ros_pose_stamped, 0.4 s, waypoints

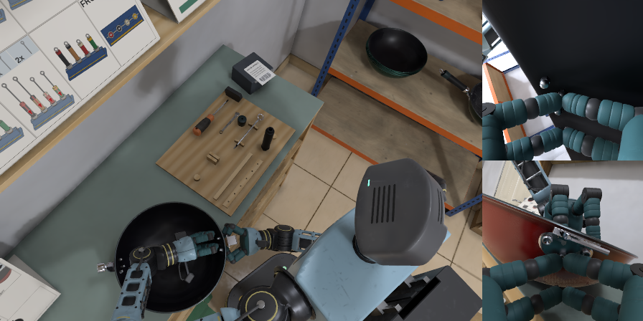R 298 178 51, 44 87 23, 78 -50 38, 0, tips 19 -7 109, 19 8 110, -19 6 111, -19 -7 112. L 307 171 77, -23 -95 -23, 43 12 -90, 0, tips 19 7 109, 19 -8 110, -19 -5 108, -19 6 109. Base. Camera 105 348 1090, 32 -34 -88, -60 -80 9
right_pose: {position: {x: 0.2979, y: 0.1782, z: 0.0511}, orientation: {x: -0.455, y: -0.424, z: -0.735, w: 0.269}}
right_gripper: {position: 0.0000}
right_thumb: {thumb_x: 0.0186, thumb_y: -0.0073, thumb_z: 0.1093}
right_index: {index_x: 0.0186, index_y: 0.0080, index_z: 0.1096}
right_middle: {middle_x: -0.0186, middle_y: 0.0060, middle_z: 0.1105}
right_ring: {ring_x: -0.0186, ring_y: -0.0068, ring_z: 0.1117}
left_pose: {position: {x: 0.3069, y: 0.1714, z: 0.0769}, orientation: {x: 0.245, y: 0.746, z: -0.618, w: 0.049}}
left_gripper: {position: 0.0000}
left_thumb: {thumb_x: 0.0186, thumb_y: 0.0068, thumb_z: 0.1090}
left_index: {index_x: 0.0186, index_y: -0.0076, index_z: 0.1096}
left_middle: {middle_x: -0.0186, middle_y: -0.0051, middle_z: 0.1084}
left_ring: {ring_x: -0.0186, ring_y: 0.0058, ring_z: 0.1086}
base: {forward: 0.0000, left: 0.0000, turn_left: 0.000}

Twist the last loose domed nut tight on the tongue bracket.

right_pose: {position: {x: 0.2983, y: 0.1788, z: 0.0513}, orientation: {x: -0.456, y: -0.424, z: -0.735, w: 0.270}}
right_gripper: {position: 0.0004}
right_thumb: {thumb_x: 0.0186, thumb_y: -0.0033, thumb_z: 0.1070}
right_index: {index_x: 0.0186, index_y: 0.0013, index_z: 0.1049}
right_middle: {middle_x: -0.0186, middle_y: 0.0037, middle_z: 0.1091}
right_ring: {ring_x: -0.0186, ring_y: -0.0047, ring_z: 0.1107}
left_pose: {position: {x: 0.2904, y: 0.1728, z: 0.0881}, orientation: {x: 0.597, y: 0.479, z: -0.563, w: 0.312}}
left_thumb: {thumb_x: 0.0186, thumb_y: -0.0007, thumb_z: 0.1035}
left_index: {index_x: 0.0186, index_y: 0.0044, index_z: 0.0996}
left_middle: {middle_x: -0.0186, middle_y: 0.0044, middle_z: 0.1009}
left_ring: {ring_x: -0.0186, ring_y: -0.0042, ring_z: 0.1005}
base: {forward: 0.0000, left: -0.0001, turn_left: 0.000}
